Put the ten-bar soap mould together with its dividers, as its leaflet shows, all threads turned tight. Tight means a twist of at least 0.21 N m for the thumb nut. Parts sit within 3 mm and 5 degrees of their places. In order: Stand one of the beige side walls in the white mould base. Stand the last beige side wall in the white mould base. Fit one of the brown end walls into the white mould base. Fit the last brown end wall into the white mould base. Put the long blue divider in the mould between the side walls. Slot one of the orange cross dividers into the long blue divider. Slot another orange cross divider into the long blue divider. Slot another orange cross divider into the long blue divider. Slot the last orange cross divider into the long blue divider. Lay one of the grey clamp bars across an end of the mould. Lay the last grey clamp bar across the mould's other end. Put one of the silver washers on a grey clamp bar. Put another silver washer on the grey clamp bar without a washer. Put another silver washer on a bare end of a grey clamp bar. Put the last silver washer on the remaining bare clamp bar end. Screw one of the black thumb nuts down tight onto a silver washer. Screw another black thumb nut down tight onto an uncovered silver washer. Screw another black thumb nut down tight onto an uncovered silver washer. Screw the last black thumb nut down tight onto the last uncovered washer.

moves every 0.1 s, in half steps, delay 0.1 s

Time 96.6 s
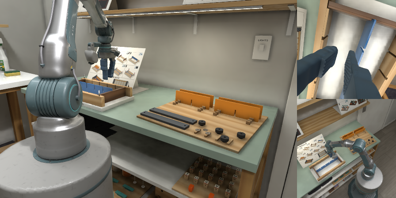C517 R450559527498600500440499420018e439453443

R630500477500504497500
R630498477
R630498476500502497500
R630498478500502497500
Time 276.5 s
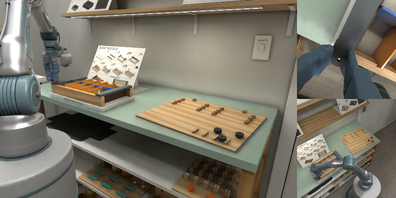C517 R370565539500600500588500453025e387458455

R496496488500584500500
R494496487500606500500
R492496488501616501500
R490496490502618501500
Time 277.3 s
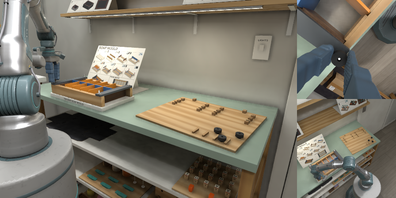C517 R366565537500600500459500409025e386458454

R489496505501616502500
R490496507501616502500
R493498507501616501500
R497498510502616501500
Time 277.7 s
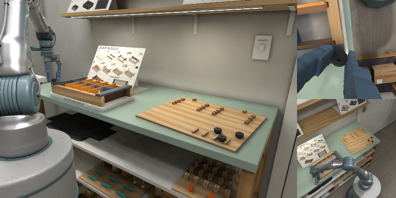C517 R364565539500600500405500468025e385459455

R499496510502618501500
R501496510502618500500
R505496512502616500500
R507496510502616499500
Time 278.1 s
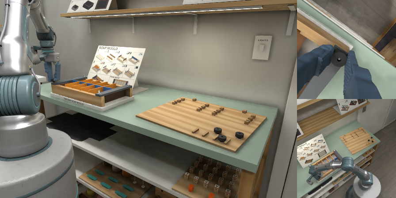C517 R364565541500600500412500548025e385460457

R509498509502616499500
R511498507502616499500
R512496504501616498500
R514496503503616499500
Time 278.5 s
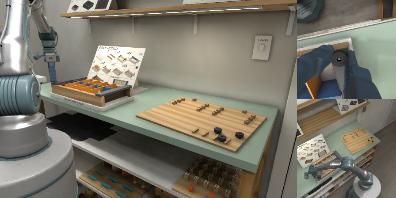C517 R366565543500600500466500594025e385461458

R515496500502616499500
R514496497500616500500
R515496493500616500500
R513496490500612500500
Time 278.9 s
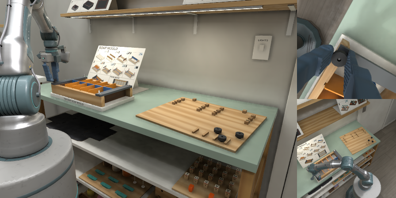C517 R368565543500600500546500589025e386461458

R511496491500596500500
R509496492500572500500
R505496494500540500500
hold
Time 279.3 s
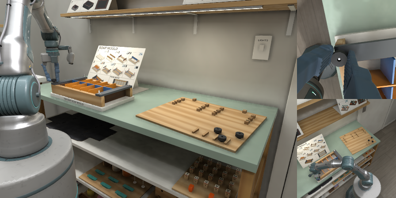C517 R370565541500600501589500545025e387460457

R502496496500502500500
hold
hold
R504496497500498500513
hold
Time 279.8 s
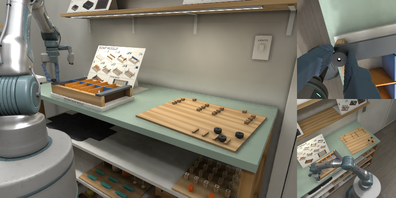C517 R370565541500600501590500544025e387460457

hold
hold
R499498497500496500500
R499498502500476500500
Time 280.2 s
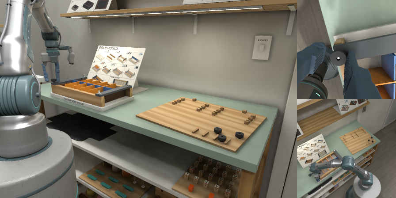C517 R370565541500600500589500545038e387460457

R502498505500448500500
R498498508500418500500
R493498507500396500500
R486498506500386500500
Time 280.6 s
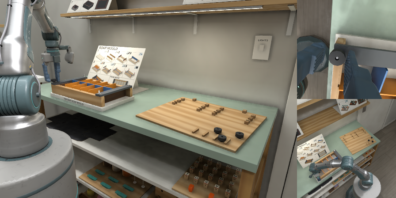C517 R369565543500600500555500583038e387461458

R484496501500384500500
R484496498502384499500
R485496497502384500500
R486498494500384500500
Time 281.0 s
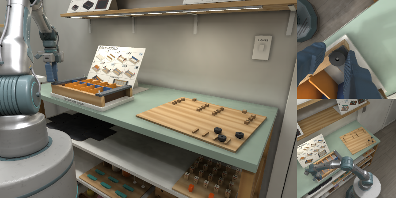C517 R366565544501600501476499597038e385461459

R488498489500384500500
R489496486499384502500
R492496484499384502500
R496496483500384500500
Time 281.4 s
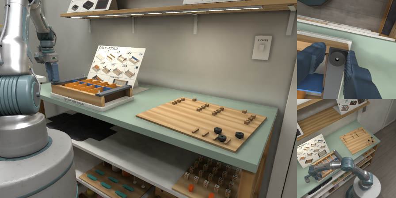C517 R363565542500600501418499557038e384461458

R497498483500384500500
R500496481500384500500
R504498482500384500500
R508496483500384500500
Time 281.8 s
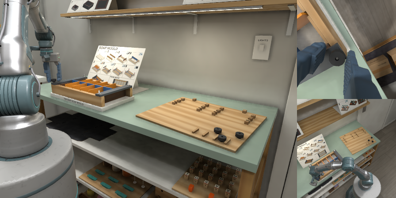C517 R363565538500600501405500469038e385459455

R511496485500384500500
R512498486498384499500
R515498489499384499500
R517498492500384500500
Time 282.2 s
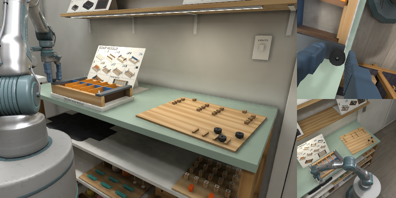C517 R365565536500600500458500409038e386458453

R517496494500384500500
R518496498500384500500
R516496502500384498500
R515498505500384500500
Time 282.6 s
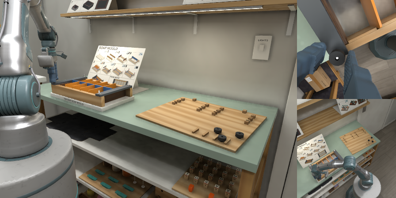C517 R369565536500600500538500408038e387458453

R512498507500388500500
R509498508500406500500
R504498507501428499462
R500498503502458499500
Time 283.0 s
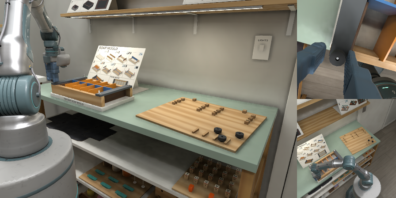C517 R370565538500600500588500452038e387458455

R500496500
hold
hold
R503496497
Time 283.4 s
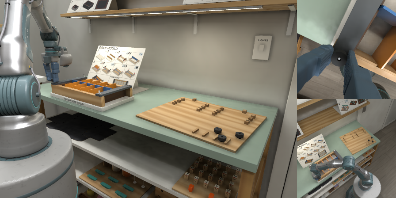C517 R370565539500600500591500458025e387459455

R503496497501506502500
R502496495501526502500
R498496492501552502500
R497496490500582500500
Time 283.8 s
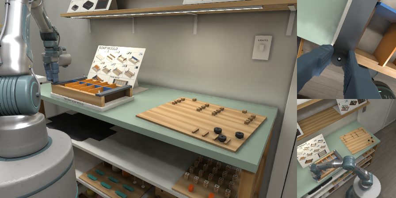C517 R369565538500600500582500443025e387458455

R495496489500604500500
R490496490500616500500
R490496490502618501500
R490496493502618501500
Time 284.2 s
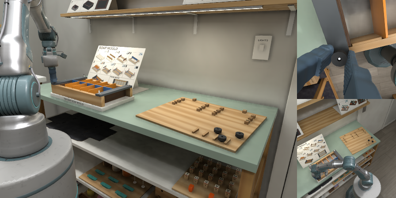C517 R368566537500600500519500402025e386458454

R489496496500616500500
R490496500500616502500
R490496502500616502500
R491496504501616502500
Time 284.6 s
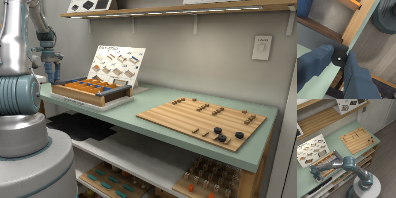C517 R365566537500600500441500419025e385458454

R492496506501616502500
R493496507501616501500
R497496510502616501500
R499496510502616501500
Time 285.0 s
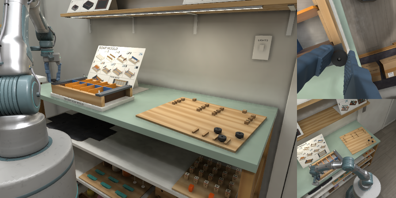C517 R364566539500600500401500488025e385459456

R501496510502616500500
R505496510502618500500
R507496508502618499500
R508496507502616499500
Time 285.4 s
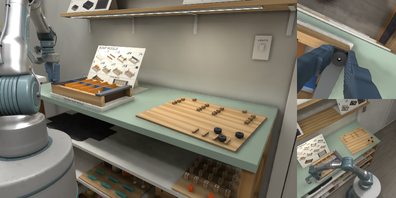C517 R364566542500600500418500557025e385460457

R511496506502616499500
R512496504500616500500
R513496502500616500500
R513496499500616500500
